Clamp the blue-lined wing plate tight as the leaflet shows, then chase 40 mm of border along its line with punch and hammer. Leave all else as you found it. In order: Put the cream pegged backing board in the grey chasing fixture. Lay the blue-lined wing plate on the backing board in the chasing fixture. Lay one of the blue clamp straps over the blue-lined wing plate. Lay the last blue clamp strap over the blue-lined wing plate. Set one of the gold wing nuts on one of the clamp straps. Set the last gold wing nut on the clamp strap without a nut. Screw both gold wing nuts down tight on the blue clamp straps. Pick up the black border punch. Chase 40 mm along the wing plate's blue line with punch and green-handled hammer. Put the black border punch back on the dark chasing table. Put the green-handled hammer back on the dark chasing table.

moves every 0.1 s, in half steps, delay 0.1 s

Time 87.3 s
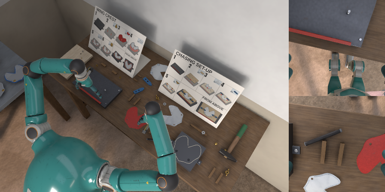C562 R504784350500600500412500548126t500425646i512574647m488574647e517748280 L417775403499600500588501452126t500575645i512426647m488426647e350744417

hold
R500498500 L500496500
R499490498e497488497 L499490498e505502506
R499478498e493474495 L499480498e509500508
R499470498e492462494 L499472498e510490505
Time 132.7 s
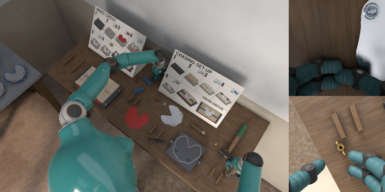C562 R601788295500600500450500586034t500474645i512525646m488525646e564717231 L517817449500600500575500567000t500505628i512498629m488499629e452739418

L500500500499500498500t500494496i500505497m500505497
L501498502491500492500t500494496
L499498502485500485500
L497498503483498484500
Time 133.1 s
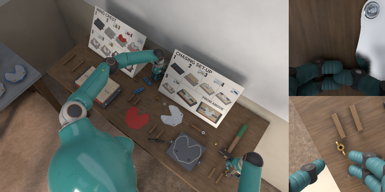C562 R601788295500600500450500587034t500474645i512525646m488525646e564717231 L517817449504600496575500567000t500504627i512499629m488499629e451739419

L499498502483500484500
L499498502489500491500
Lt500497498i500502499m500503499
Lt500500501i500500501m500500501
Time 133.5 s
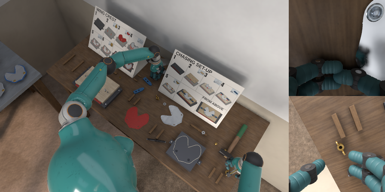C562 R601788295500600500450500586034t500474645i512525646m488525646e564717231 L517817449513598486574500567000t500504627i512499629m488499629e447741420

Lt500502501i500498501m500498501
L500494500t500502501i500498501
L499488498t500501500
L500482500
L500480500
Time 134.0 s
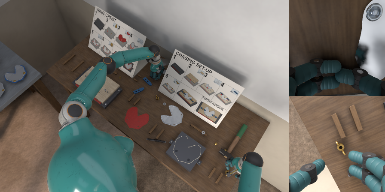C562 R601788295500600500450500587034t500474645i512525646m488525646e564717231 L517815449513598486574500567000t500507629i512497630m488497630e447740420

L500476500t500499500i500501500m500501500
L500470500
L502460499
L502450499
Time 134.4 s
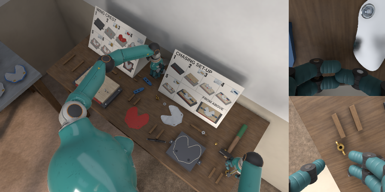C562 R601788295500600500450500586034t500474645i512525646m488525646e564717231 L517810449513598486574500567000t500506629i512497630m488497630e445737421

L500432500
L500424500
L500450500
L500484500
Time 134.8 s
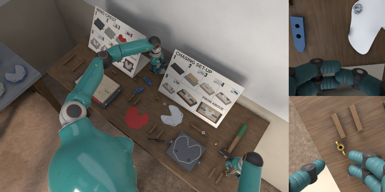C562 R601788295500600500450500586034t500474645i512525646m488525646e564717231 L517796449513598486574500567000t500506629i512497630m488497630e444730422

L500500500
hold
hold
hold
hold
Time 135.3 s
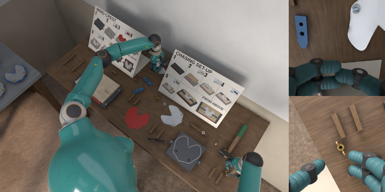C562 R601788295500600500450500586034t500474645i512525646m488525646e564717231 L517794449513598486574500567000t500506629i512497630m488497630e444729422

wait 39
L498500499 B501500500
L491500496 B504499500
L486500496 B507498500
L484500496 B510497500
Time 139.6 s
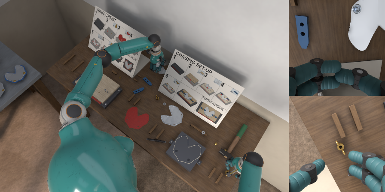C562 R601788295500600500450500586034t500474645i512525646m488525646e565717231 L516794449513598486574500567000t500506629i512497630m488497630e443729423

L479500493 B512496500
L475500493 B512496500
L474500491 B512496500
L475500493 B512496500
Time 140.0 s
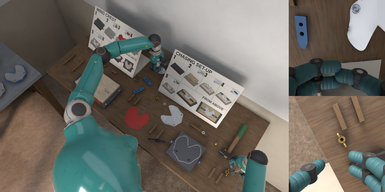C562 R606788297500600500450500586034t500474645i512525646m488525646e569717232 L517794449513598486574500567000t500506629i512497630m488497630e441728427

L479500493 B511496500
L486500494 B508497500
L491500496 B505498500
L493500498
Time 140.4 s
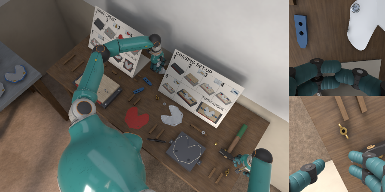C562 R611788299500600500450500586034t500474645i512525646m488525646e574717234 L517794449513598486574500567000t500506629i512497630m488497630e441727429

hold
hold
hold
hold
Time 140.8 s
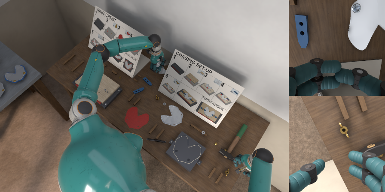C562 R611788299500600500450500587034t500474645i512525646m488525646e575717234 L517794449513598486574500567000t500506629i512497630m488497630e441727429

hold
R459502489 L504490528507488509500t500501500i500499500m500499500
R426504480 L508480558513478515500t500509503i500490503m500490503
R446502484 L510476566516474518500t500522505i500476505m500475505
R482502495501500502500 L509480562516474518500t500528505i500470505m500470505
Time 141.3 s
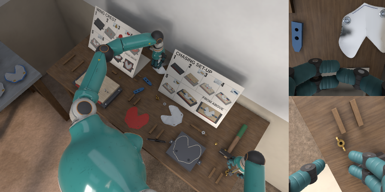C562 R602789296501600500450501586034t500474645i512525646m488525646e573716229 L518791457506600493567501575000t500510630i512493631m488493632e446726428

L507488538512484511500t500523503i500475503m500475503
L502496514
hold
hold
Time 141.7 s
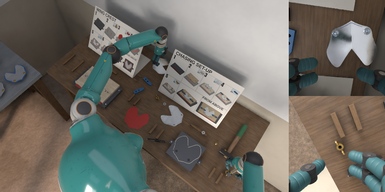C562 R601789296500600500450500586034t500474645i512525646m488525646e573716227 L519789464500600500559500581053t500536634i512466636m488466636e455725426

L510538491500504500500
L518578482500510500500
L518592482500510500500
L512584490502508499500
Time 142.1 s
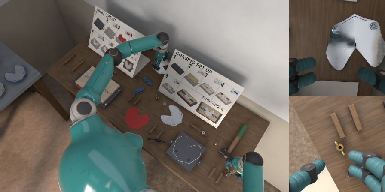C562 R601789296500600500450500586034t500474645i512525646m488525646e573716227 L521800462500600500563501578056t500537634i512464635m488464636e457729425

L507570494
L503550497
L502526499
hold
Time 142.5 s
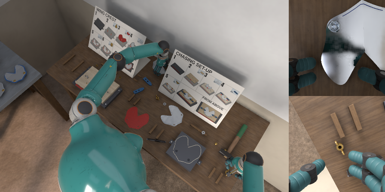C562 R601789296500600500450500586034t500474645i512525646m488525646e573716227 L523813461500600500565500576056t500537634i512464635m488464636e460737423

hold
hold
L500502500
L500506500
L500508500
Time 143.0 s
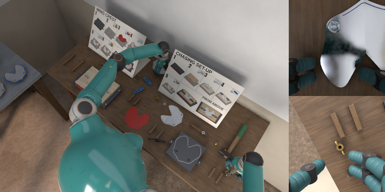C562 R601789296500600500450500586034t500474645i512525646m488525646e573716227 L523814461500600500565500576056t500537634i512464635m488464636e460738423

L500508500
L500508500
L500510500
L500510500
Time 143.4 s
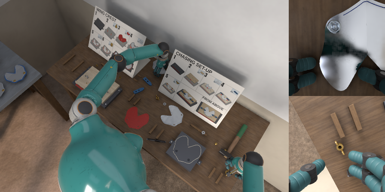C562 R601789296500600500450500586034t500474645i512525646m488525646e573716227 L523815461500600500565500576056t500537634i512464635m488464636e461739422

L500500500
hold
Li500499501m500499501
hold
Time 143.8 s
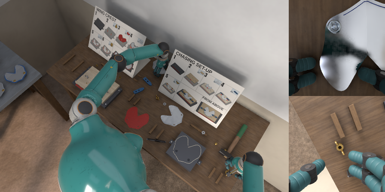C562 R601789296500600500450500586034t500474645i512525646m488525646e573716227 L522815461500600500565500576056t500537634i512464635m488464635e461739422

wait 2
L500504500t500497497i500504495m500504495
L499506498t500496498i500501500m500501500
L500508500t500493498i500505499m500505499
L498506501t500494498i500504500m500504500
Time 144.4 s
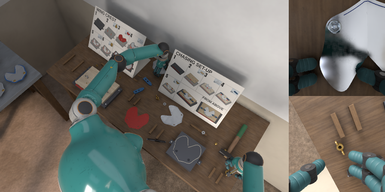C562 R601789296500600500450500586034t500474645i512525646m488525646e573716227 L522816460500600500565500576051t500535633i512466633m488467633e461739422

Lt500496499i500504500m500504500
L501506502
Lt500496499i500504499m500502499
Lt500496498i500505499
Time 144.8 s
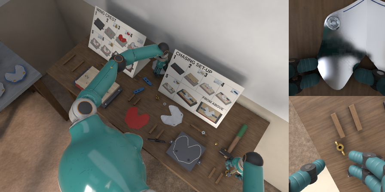C562 R601789296500600500450500586034t500474645i512525646m488525646e573716227 L522816460500600500565500576046t500531632i512467634m488469634e461739422

Lt500495498m500502499
Lt500494497i500507498m500503498
Lm500503498
Lt500492495i500509495m500505496
Lt500491495i500510495
Lt500488495i500513495m500506497
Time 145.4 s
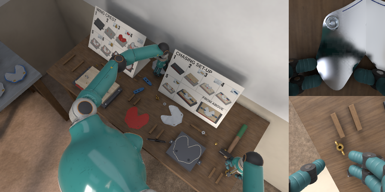C562 R601789296500600500450500586034t500474645i512525646m488525646e573716227 L522816460500600500565500576044t500531631i512467632m488473631e461740422

Li500514496
Li500515496
Lt500488495m500506498
hold
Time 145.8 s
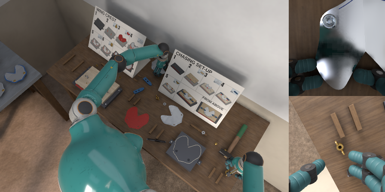C562 R601789296500600500450500586034t500474645i512525646m488525646e573716227 L522816460500600500565500576042t500530630i512466631m488475629e461740422

hold
L498500501493500491500
L499498502487500483500
L497498505484500480500t500489496i500514496m500505499
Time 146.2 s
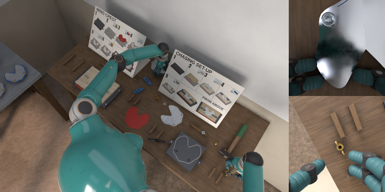C562 R601789296500600500450500586034t500474645i512525646m488525646e573716227 L522816460502600498565500576037t500527629i512469631m488477629e460740423

L499496502484500482500t500494499i500507498m500505499
L498498501490500488500t500495500i500505499m500505499
hold
Lt500499501i500504500m500502501
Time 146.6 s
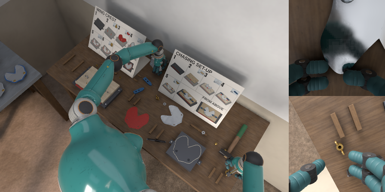C562 R601789296500600500450500586034t500474645i512525646m488525646e573716227 L522816461515598488565500576016t500516625i512482628m488483627e455741424

Lt500501502i500503501
L500496500t500504503i500500502m500497503
L500490500t500512506i500492504m500489505
L500484500t500519506i500484506m500482507
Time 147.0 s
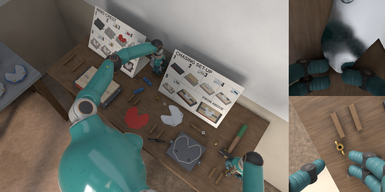C562 R601789296500600500450500586034t500474645i512525646m488525646e573716227 L522815460515598488564499576015t500515627i512482630m488484629e455741424

L500480500t500518505i500483505m500482506
L493474506505508505500t500513503
L485470515514520513500t500506502i500494501
L480468518518528518500
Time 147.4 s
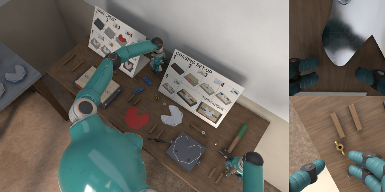C562 R601789296500600500450500586034t500474645i512525646m488525646e573716227 L522811461513599490566499575051t500534633i512466635m488466636e454738425

L478468519516530518500t500501501
L485478515512520513500
L493492506
L498500501501502502500
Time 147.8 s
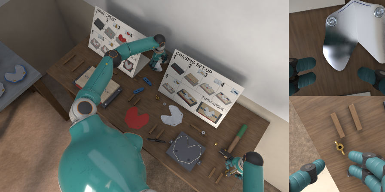C562 R601789296500600500450500586034t500474645i512525646m488525646e573716227 L517804465501600500579500561056t500537635i512464636m488464636e455733425

hold
hold
L499518498
L499536498
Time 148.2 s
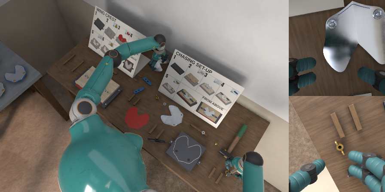C562 R601789296500600500450500586034t500474645i512525646m488525646e573716227 L517804465500600500580500560056t500537635i512464636m488464636e455733425

L498542499
L498536501
L498522501
hold
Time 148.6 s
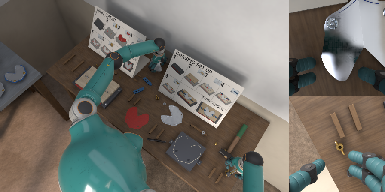C562 R601789296500600500450500586034t500474645i512525646m488525646e573716227 L517812465500600500580500560056t500537635i512464636m488464636e456737424

hold
hold
L500502500
L500504500
L500508500
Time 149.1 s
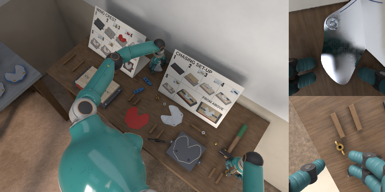C562 R601789296500600500450500586034t500474645i512525646m488525646e573716227 L517813465500600500580500560056t500537635i512464636m488464636e456738424

L500510500
L500510500
L500508500
L500500500
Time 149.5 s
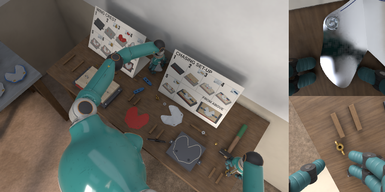C562 R601789296500600500450500586034t500474645i512525646m488525646e573716227 L517815465500600500580500560056t500537635i512464636m488464636e457739424

hold
hold
hold
hold
hold
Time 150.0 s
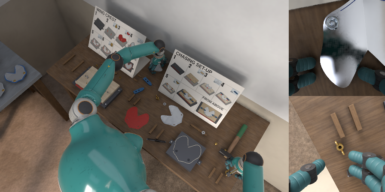C562 R601789296500600500450500586034t500474645i512525646m488525646e573716227 L517815465500600500580500560056t500537635i512464636m488464636e457739424

L500502500t500498498i500504495m500504495
L500506500t500495497i500502500m500502500
L500508500t500491497i500506499m500506499
Lt500487495i500508499m500509499
L500506500i500509498
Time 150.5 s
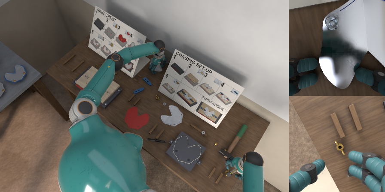C562 R601789296500600500450500586034t500474645i512525646m488525646e573716227 L517816465500600500580500560047t500531632i512468634m488467634e457739424

Lt500494498i500506499m500506499
Lt500495497i500509495m500503496
Lt500491495i500512494m500505495
Lt500491496i500511496m500504497
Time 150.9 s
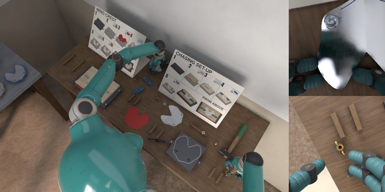C562 R601789296500600500450500586034t500474645i512525646m488525646e573716227 L517816465499600500580500560041t500530631i512468633m488476631e457740424

Lt500493497i500510497m500502499
Lt500494498i500509498m500501500
L500502500
L500504500
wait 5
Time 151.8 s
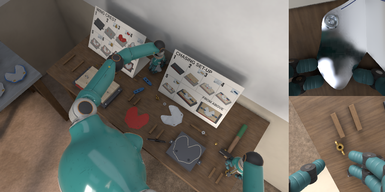C562 R601789296500600500450500586034t500474645i512525646m488525646e573716227 L517816465500600500580500560041t500530631i512468632m488476630e457740424

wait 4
L502504493
L505502482
L509502474
L511502472i500508499
L508502477496500495500
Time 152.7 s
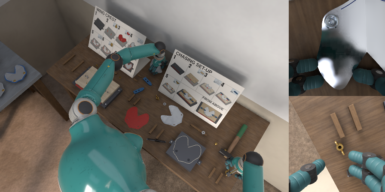C562 R601789296500600500450500586034t500474645i512525646m488525646e573716227 L518816462499600500580500560041t500530631i512468632m488476630e456739424

L503502489489500491500
L499502498484500488500
L499502502482500488500
L499502502487500489500
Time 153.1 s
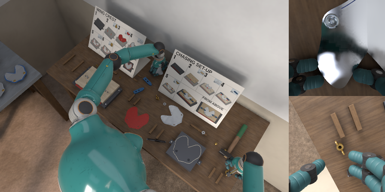C562 R601789296500600500450500586034t500474645i512525646m488525646e573716227 L519816459505600493580500560041t500530631i512468632m488476630e454740425

hold
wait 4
Lt500494497
hold
hold
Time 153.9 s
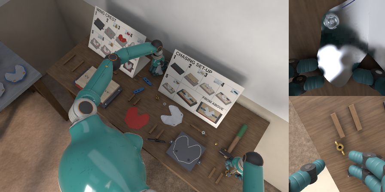C562 R601789296500600500450500586034t500474645i512525646m488525646e573716227 L519816459509599487580500560040t500529631i512468632m488476630e454741425

hold
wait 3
L500500500
L500498500
L500496500
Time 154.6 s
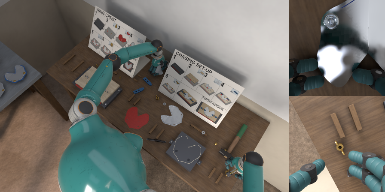C562 R601789296500600500450500586034t500474645i512525646m488525646e573716227 L519816459509599487580500560040t500529630i512468632m488476630e453741425

L500490500
L500484500i500509498
L500484500
L500490500
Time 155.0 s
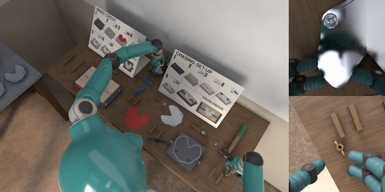C562 R601789296500600500450500586034t500474645i512525646m488525646e573716227 L519814459509599487580500560040t500529630i512467633m488476630e453740426

hold
hold
hold
L500490500
L500476500
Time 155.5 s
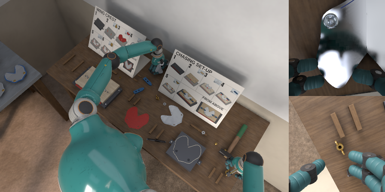C562 R601789296500600500450500586034t500474645i512525646m488525646e573716227 L519812459510599487580500560040t500529630i512468633m488476630e452739426

L500446500
L499420496
L491416484500496500500
L485430469499490502500
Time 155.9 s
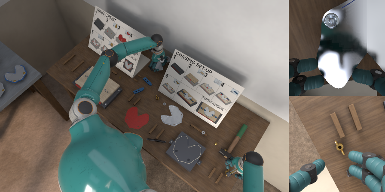C562 R601789296500600500450500586034t500474645i512525646m488525646e573716227 L519801459510599488580500560040t500529630i512468633m488476630e450733427

L480454458499478502500
L477476448499468504500
L470490440499464504500
L467494437499462504500
